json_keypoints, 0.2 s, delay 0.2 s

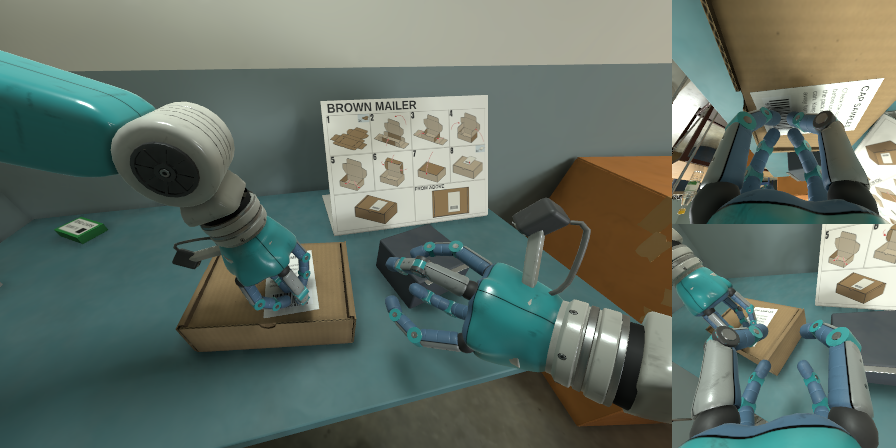R 310 -128 923, 79 49 -36, -1 -58 -81, 50, tips 0 -32 123, 32 0 123, 0 32 123, -32 0 123. L 361 14 864, 0 -30 -95, 79 58 -18, 16, tips 0 14 122, 14 0 123, 0 -16 123, -15 0 123. Base. Head -10 38. Camera 160 -15 1136, 78 -14 -62, -17 -98 0
{"right": {"points": [214.6, -186.8, 965.5, 310.2, -107.3, 951.4, 309.7, -148.2, 894.0], "thumb": [0.0, -31.9, 123.4], "index": [31.8, 0.0, 123.5], "middle": [0.0, 32.0, 122.9], "ring": [-31.7, 0.0, 123.1]}, "left": {"points": [360.6, 49.3, 978.3, 374.7, 24.1, 860.4, 346.4, 3.1, 867.0], "thumb": [0.0, 13.6, 122.4], "index": [14.2, 0.0, 122.6], "middle": [0.0, -15.7, 123.2], "ring": [-15.0, 0.0, 123.0]}, "base": [0.0, 0.0, 0.000], "head": [-0.175, 0.665]}

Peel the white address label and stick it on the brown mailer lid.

{"right": {"points": [215.6, -187.1, 965.2, 311.2, -107.6, 951.2, 310.6, -148.5, 893.5], "thumb": [0.0, -32.2, 123.3], "index": [31.9, 0.0, 123.4], "middle": [0.0, 32.1, 122.8], "ring": [-32.1, 0.0, 123.0]}, "left": {"points": [363.7, 61.8, 1010.1, 399.5, 53.4, 886.6, 325.0, -0.9, 904.4], "thumb": [0.0, 52.5, 122.0], "index": [45.8, 0.0, 122.1], "middle": [0.0, -36.3, 123.1], "ring": [-36.9, 0.0, 123.0]}}
